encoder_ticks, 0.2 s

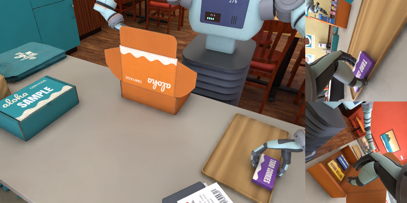R joints 36 99 -36 119 155 -57 -69, 391 -274 975, 20 18 -96, -6 98 17, 30, tips 12 18 104, 17 61 105, 3 61 105. L joints 52 56 -46 63 132 -69 -90, 599 302 821, 44 -6 -90, 12 99 0, 50, tips 12 -8 104, 18 -70 105, 4 -71 105. Torso joints 232. Base. Camera 1125 189 1373, -71 -36 -60, -46 89 1
2455,3177,1638,3405,3807,1394,1260,30,12,18,104,17,61,105,3,61,105,2641,2682,1530,2768,3546,1268,1024,50,12,-8,104,18,-70,105,4,-71,105,232,0,0,2048

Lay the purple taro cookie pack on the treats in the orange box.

2454,3177,1638,3405,3808,1395,1259,30,13,19,104,17,60,105,3,61,105,2651,2691,1519,2773,3558,1264,1028,34,14,-25,102,18,-59,104,4,-65,104,232,0,0,2048
